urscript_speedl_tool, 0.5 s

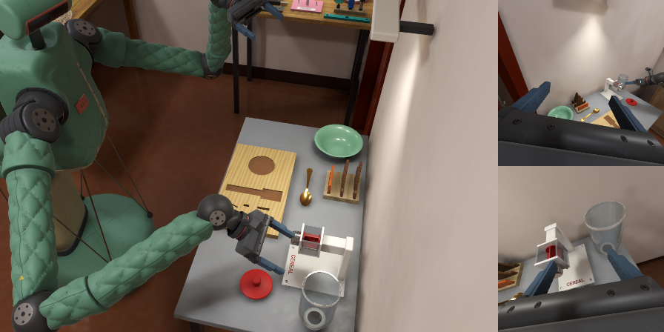R 92 974 636, 81 56 -17, -29 13 -95, 94. L 55 711 1289, 68 17 -71, -73 20 -65, 110. Base. Camera 1958, 0 72 69, 100 0 0

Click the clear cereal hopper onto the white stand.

speedl(in_tool([0.048, 0.108, 0.073, -0.21, 0.09, -0.11]), a=5) # right
rq_move(0) # right
speedl(in_tool([0.000, 0.000, 0.000, 0.00, 0.00, 0.00]), a=5) # left
rq_move(0) # left
set_base([0.000, 0.000, 0.000])
